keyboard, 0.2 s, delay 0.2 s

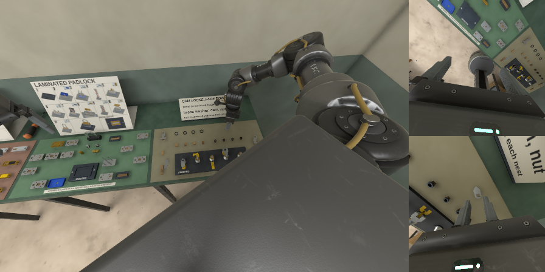R 140 690 517, 0 100 -1, 25 1 97, 28. L -477 339 202, 0 100 0, 81 0 58, 110. Head -36 58. Camera 745, 0 85 53, 100 0 0

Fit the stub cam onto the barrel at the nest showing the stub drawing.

R> f1
